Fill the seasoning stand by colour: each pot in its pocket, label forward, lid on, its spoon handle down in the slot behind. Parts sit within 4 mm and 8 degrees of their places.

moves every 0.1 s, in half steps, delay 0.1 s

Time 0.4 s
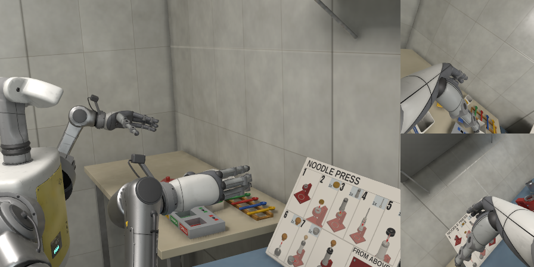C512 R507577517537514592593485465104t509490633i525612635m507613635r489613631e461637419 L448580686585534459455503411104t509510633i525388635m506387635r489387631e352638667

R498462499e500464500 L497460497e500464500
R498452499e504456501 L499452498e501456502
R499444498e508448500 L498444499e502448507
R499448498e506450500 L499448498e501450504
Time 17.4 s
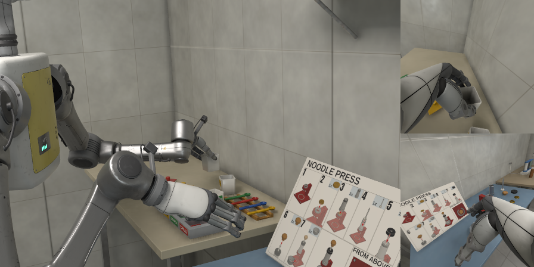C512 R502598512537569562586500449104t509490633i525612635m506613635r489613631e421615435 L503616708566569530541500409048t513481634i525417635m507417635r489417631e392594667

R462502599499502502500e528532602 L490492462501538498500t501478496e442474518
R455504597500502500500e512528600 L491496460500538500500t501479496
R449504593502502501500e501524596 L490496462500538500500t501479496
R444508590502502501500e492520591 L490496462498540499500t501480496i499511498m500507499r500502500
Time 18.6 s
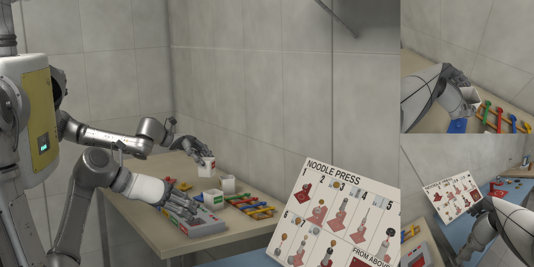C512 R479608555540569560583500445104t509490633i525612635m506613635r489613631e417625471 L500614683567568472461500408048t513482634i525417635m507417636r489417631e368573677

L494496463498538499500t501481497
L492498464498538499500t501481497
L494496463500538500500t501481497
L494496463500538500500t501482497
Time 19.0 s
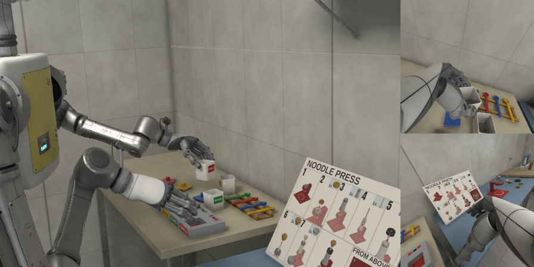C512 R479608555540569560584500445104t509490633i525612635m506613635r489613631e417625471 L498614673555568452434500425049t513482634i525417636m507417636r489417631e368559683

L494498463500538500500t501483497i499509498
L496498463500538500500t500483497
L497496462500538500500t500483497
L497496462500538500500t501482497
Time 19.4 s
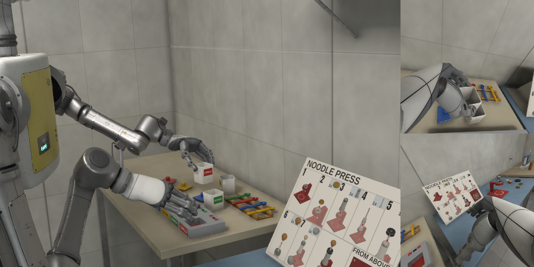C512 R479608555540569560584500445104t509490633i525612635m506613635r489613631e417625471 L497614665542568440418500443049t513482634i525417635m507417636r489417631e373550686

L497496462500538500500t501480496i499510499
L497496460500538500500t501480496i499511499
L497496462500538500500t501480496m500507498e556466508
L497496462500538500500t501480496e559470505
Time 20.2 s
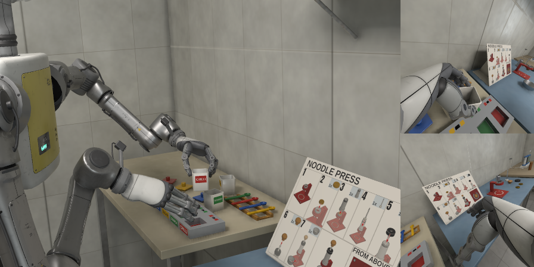C512 R479608555540569560584500445104t509490633i525612635m506613635r489613631e417625471 L495614646501568427400501499048t513482634i525417635m507417635r489417631e397535691

L498496458502538501500t501479496i499511498m500507498e551514496
L496500457502538501500t501478496e552520494
L498498458500538500500t501478495
L498498456500538500500t501477495r500503500
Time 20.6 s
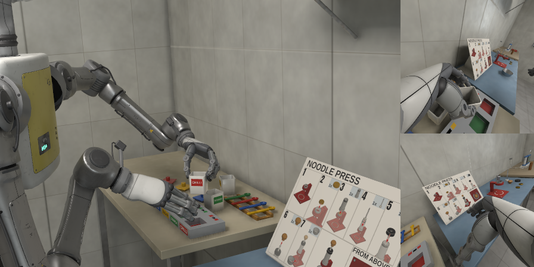C512 R479608555540569560584500445104t509490633i525612635m506613635r489613631e417624471 L494614639483568429403500524048t513482634i525417635m506417635r489417631e405537690

L498498456500538500500t501477495i500512498
L498498456500538500500t501477495
L497498455500538500500t501477495
L497498453500538500500t500478495
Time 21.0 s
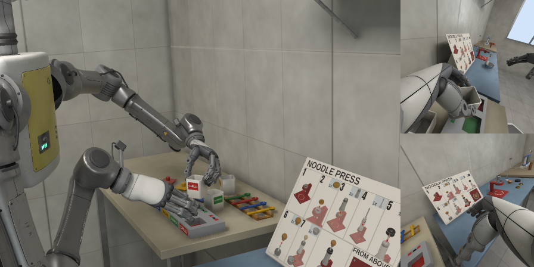C512 R479608555540569560584500445104t509490633i525612635m506613635r489613631e417624470 L493615630464568436413500550048t513481634i525417635m507417635r489417632e415542688

L497498453500538500500t500478495
L497498453500538500500t500478496
L497498455500538500500t500478496
L497504455500538500500t500478496
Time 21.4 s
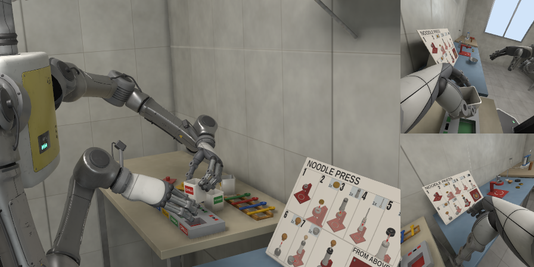C512 R479608555540569560584500445104t509490633i525612635m506613635r489613631e417624470 L491615620445568451434500575048t513482634i525417635m507417635r489417632e430548683

L497514455501536498500t500479496i499511498
L495536461501530498500t500479496
L495552469500524500500t500479496
L497550482500514500500t500479496i499511499
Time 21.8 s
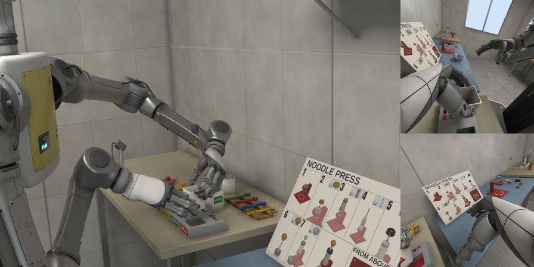C512 R479608555540569560584500445104t509490633i525612635m506613635r489613631e417624470 L490619613436568464452501588048t513482634i525417635m507417635r489417632e438553678

L498536491t500479496
L497518497t500479496
Lt500479496
Lt500480496
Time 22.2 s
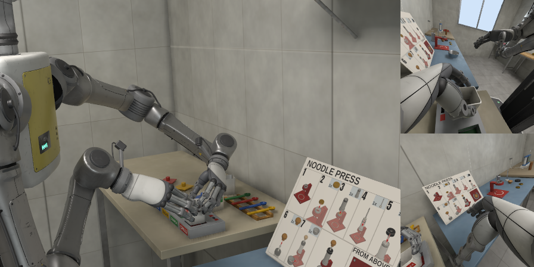C512 R479608555540569560584500445104t509490633i525612635m506613635r489613631e417624470 L490628611434568468458501591048t513482634i525417636m507417635r489417632e442559674

L499500498t500480497
Lt500481497i499510499m500506499
Lt500481497
R498490499 Lt500481497
R498474499 Lt500482497i499510498
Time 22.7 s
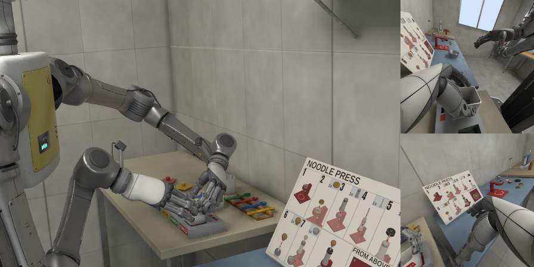C512 R479608555540569560584500445104t509490633i525612635m506613635r489613631e417624470 L490628611434568468458501591048t513482634i525417636m507417636r489417632e442559674

R498460499e519502533 Lt500482497
R498450501e527500543 Lt500483497
R496450501e525496541 Lt500482497r501503499
R498462501e520492531 Lt500480496i499511498
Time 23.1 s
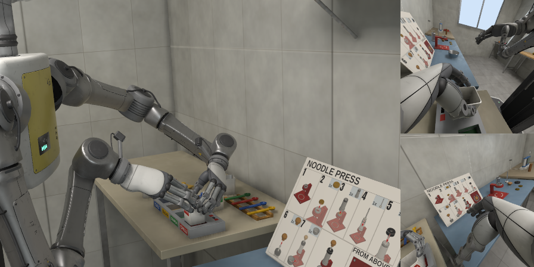C512 R479599555540569560584500445104t509490633i525612635m506613635r489613631e421624478 L490628611434568469458501591048t513482634i525417635m507417636r489417632e442559674

R498478499 Lt500479496m499507498
R499490498 Lt500480496r500502500
Lt500479496
Lt501478496
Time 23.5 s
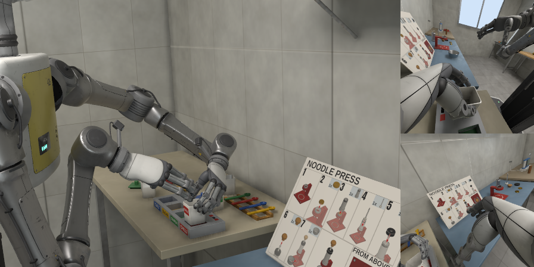C512 R479595555540569560584500445104t509490633i525612635m506613635r489613631e423623480 L490628611434568469457501591048t513481634i525417635m506417635r489417631e442559674

Lt501477495i499512498r500503500
L499496498499500502500t501477495
L501488498497502503500t501478495
L502484499495502503500t501478495
L504484499497500503500t501478495
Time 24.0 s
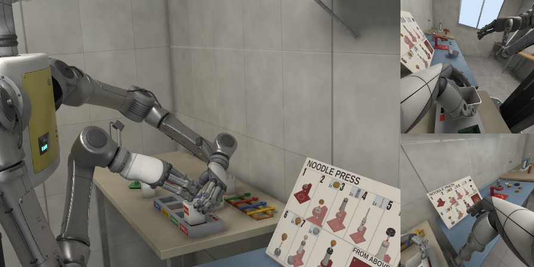C512 R479595555540569560584500445104t509490633i525612635m506613635r489613631e423623480 L490627611433567468458501591048t513481634i525417635m506417635r489417632e443559674

L502488499497500503500t500478496
Lt500478496
Lt500478496
Lt500478496m500507498
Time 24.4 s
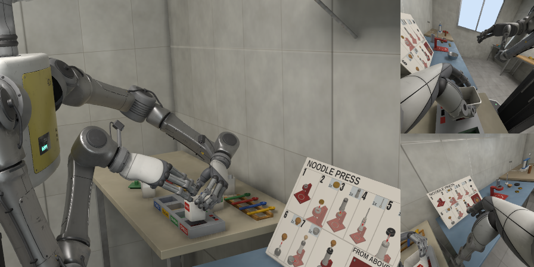C512 R479595555540569560584500445104t509490633i525612635m506613635r489613631e422623480 L491625611431565467458502591048t513482634i525417635m506417635r489417632e444559673

Lt500479496r500503499
Lt500479496
Lt500479496i499511498
L497498497t500479496
Lt500479496r500502500
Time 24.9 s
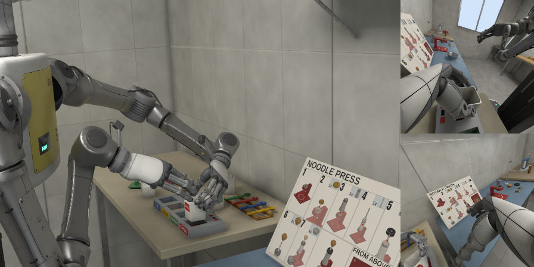C512 R479595555540569560584500445104t509490633i525612635m506613635r489613631e422623480 L491625611431565467458502591048t513482634i525417635m506417635r489418631e443559673

Lt500478496
Lt500478496
Lt500478496
Lt500478496
L499500498501500502500t500478496
L501506498t500478496
L501508498t500478496
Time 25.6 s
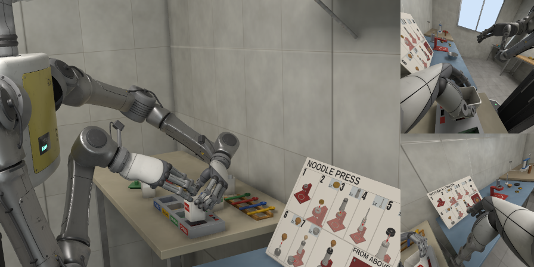C512 R479595555540569560584500445104t509490633i525612635m506613635r489613631e423623480 L491625611431564467458502591048t513482634i525417635m506417635r489417631e444559673

L498508499t500478496
L496508499t500478496
L496508499t500478496
L498510499t500478496
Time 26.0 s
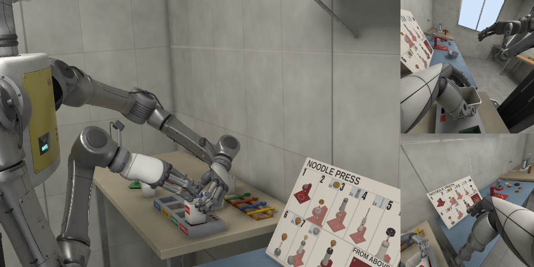C512 R479595555540569560584500445104t509490633i525612635m506613635r489613631e422623480 L491628611431564467458501591048t513481634i525417635m506417635r489417631e444561672

L499496498t500478496i499512499
Lt500479496
Lt500478495i499513498
Lt500478496r500503499
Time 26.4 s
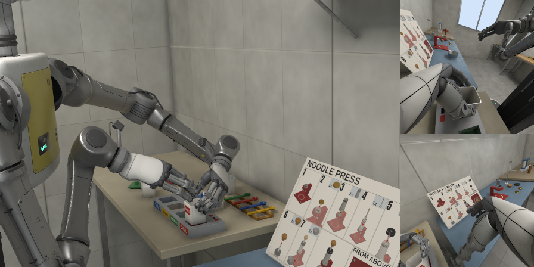C512 R479595555540569560584500445104t509490633i525612635m506613635r489613631e423623480 L491627611431564467458501591048t513481634i525416636m506417635r489417631e444561672

Lt500478496
Lt500478496
L498496499t500479496i499512498m501507499r500502500
L498488499t500479496i499511498
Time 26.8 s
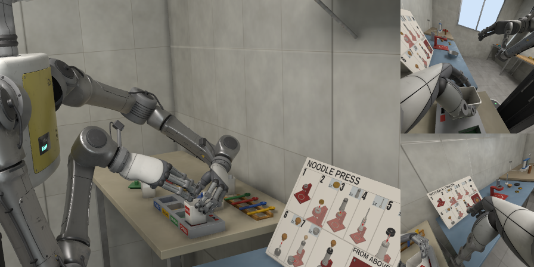C512 R479595555540569560584500445104t509490633i525612635m506613635r489613631e422623480 L491627611431564467458501591048t513482634i525417636m506417635r489417631e444561672

L498482499t500479496
L499486498t499480496
Lt499481496
Lt499481497i499510499m500506499
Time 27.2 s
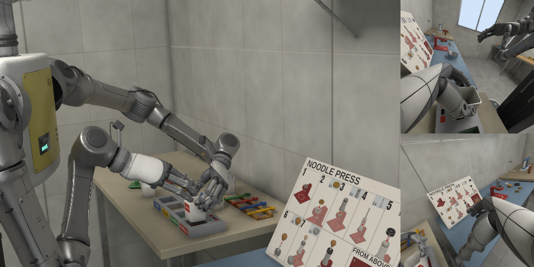C512 R479595555540569560584500445104t509490633i525612635m506613635r489613631e422623480 L491625611431564467458501591048t513482634i525417635m507417635r489417631e444559673

Lt499481497
Lt500480496
L495500496496500499500t499480496
L493504494494500498500t499481497
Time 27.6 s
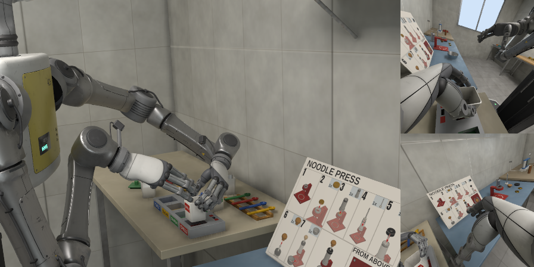C512 R479595555540569560584500445104t509490633i525612635m506613635r489613631e423623480 L491625611431564467458502591048t513482634i525417636m507417636r489417631e444560673

L495508496t499482497
L497508497t499482497
L499508498t499483497i499509499
L499508498t499483497
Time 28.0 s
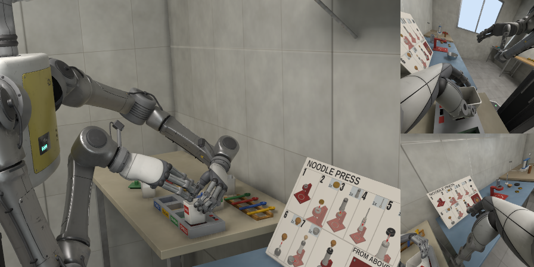C512 R479595555540569560584500445104t509490633i525612635m506613635r489613631e422623480 L491628610431564466458504591049t513482634i525417636m507417636r489417631e444562672

L499510498501500498500t499483497
L497510497t499483497
L496508499t499483497
L498508499t499483497m499506499
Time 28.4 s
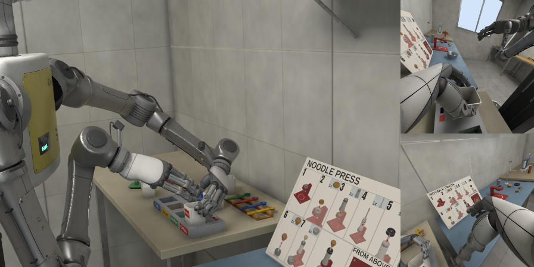C512 R479595555540569560584500445104t509490633i525612635m506613635r489613631e422623480 L491630610431564466458504591049t513482634i525417636m507417636r489417631e444563672

L499508498t499483497
L499508498t499483497
Lt499483497
Lt499483497
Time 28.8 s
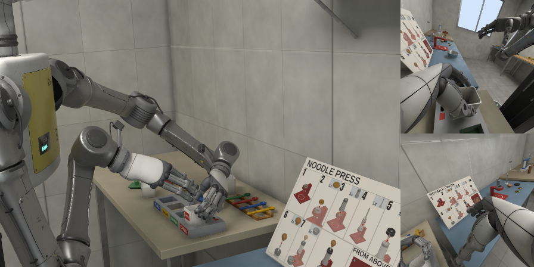C512 R479595555540569560584500445104t509490633i525612635m506613635r489613631e422623480 L491632610431564466458504591049t513482634i525417636m506417636r489417631e444564671

Lt499483497
Lt499483497
Lt499487498i499507499m500504499r500501500
Lt500496500i500502500m500501500
Lt500501500i500499500m500499500r500499500
L498494499
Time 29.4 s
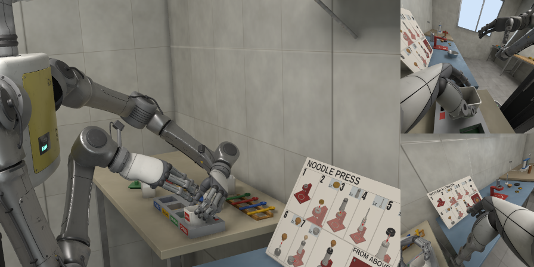C512 R479595555540569560584500445104t509490633i525612635m506613635r489613631e422623480 L491632610432564466458504591050t513483634i525416636m506417636r489417631e444564671

L498490499i500499500m500499500r500499500
L497480497t500501500i500499500m500499500r500498500
L497466497500498500500t500503500i500497500m500497500r500497500
L498454499500496500500t499506500i500494500m500494500r500493500
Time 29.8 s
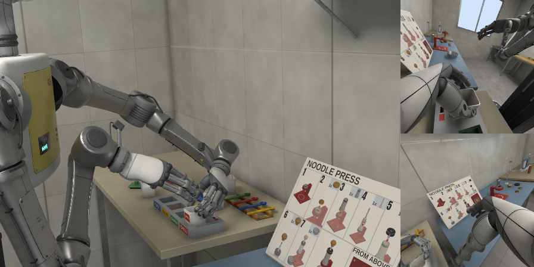C512 R479595555540569560584500445104t509490633i525612635m506613635r489613631e422623480 L490630610432564466458504591053t513484634i525415636m506415636r489415631e444563672

L499452502500492500500t499508500i500492500m500491500r500491500
L499460510500482500500t499509500i500490500m500490500r500490500
L499472516500470500500t498510499i500490499m500490499r500489500
L498484520500464500500i500492499m500492499r500492500
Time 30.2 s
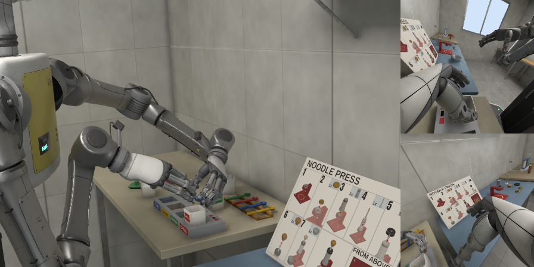C512 R479595555540569560584500445104t509490633i525612635m506613635r489613631e422623480 L491620612437565457446504584076t511495634i525403636m506403636r489403632e437556678

L498492520500462500500t499505500
L499494518500462500500i500498500
L499494516502462501500
L499496516502460501500
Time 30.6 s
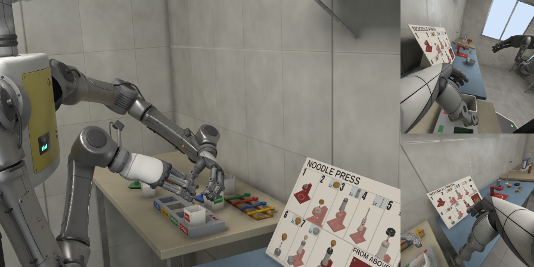C512 R479595555540569560584500445104t509490633i525612635m506613635r489613631e422623480 L492619616451565442425503566086t510500634i525398635m506398635r489398631e425552684

L499496518500460500500
L496496520500462500500
L497496518500462500500
L497496516501462498500
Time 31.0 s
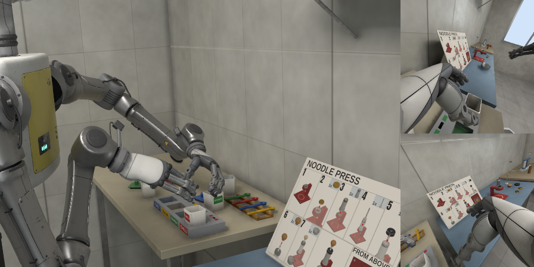C512 R479595555540569560584500445104t509490633i525612635m506613635r489613631e423623480 L493619620469565430409502542086t510500634i525398635m506398635r489398631e413548687

L497496516502462499500
L497496516502462501500
L497496516500462500500
L497498516500462500500
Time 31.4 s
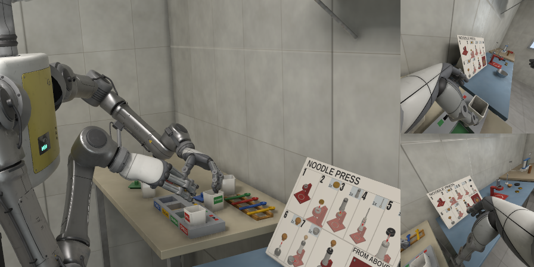C512 R479595555540569560584500445104t509490633i525612635m506613635r489613631e423623480 L494618624490566425401502515086t510500634i525398635m506398635r489398631e402545689

L498498514502462501500
L499498512502462501500
L499498512501462498500
L498498514501462498500
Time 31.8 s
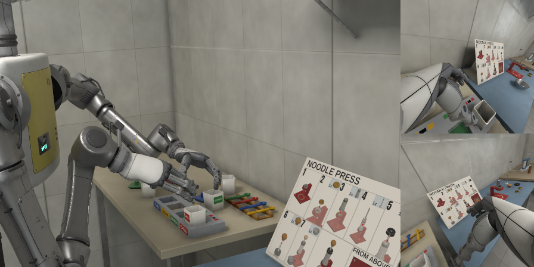C512 R479595555540569560584500445104t509490633i525612635m506613635r489613631e423623480 L495618628511566426401502487086t510500634i525398635m506398635r489398631e390549689

L498498514500460500500
L499498512500460500500
L499498512502462501500
L500498513502462501500e463548478
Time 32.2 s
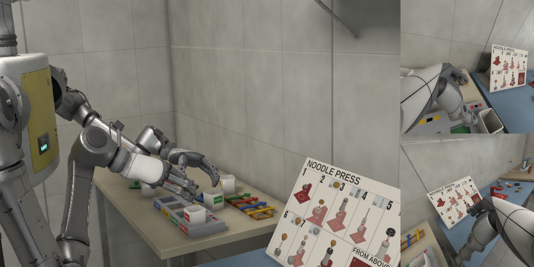C512 R479595555540569560584500445104t509490633i525612635m506613635r489613631e423623480 L495618631529567431408501462086t510500634i525398635m506398635r489398631e381557686

L501498511500462500500e469552476
L499500510500462500500e474554474
L501500511502462501500e479556473
L501498511502462501500e486556471
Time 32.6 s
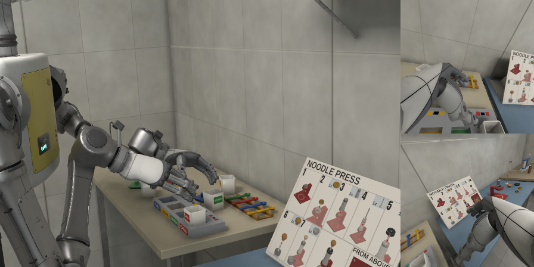C512 R479595555540569560584500445104t509490633i525612635m506613635r489613631e423623480 L496618635546567443422501437086t510500634i525398635m506398635r489398631e374567681

L502498509501462498500e493558469
L502500509501462498500
L502500509500462500500
L503500509501462502500
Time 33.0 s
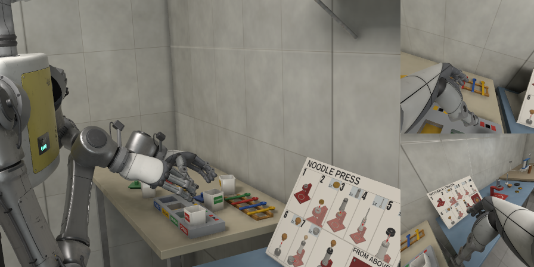C512 R479595555540569560584500445104t509490633i525612635m506613635r489613631e423623480 L497619639562568460446501416086t510500634i525398635m506398635r489398631e371582673

L503500509502462501500e521556464
L503502509500462500500e526556462
L503502509500462500500e531558459
L504502507499462502500e538558457
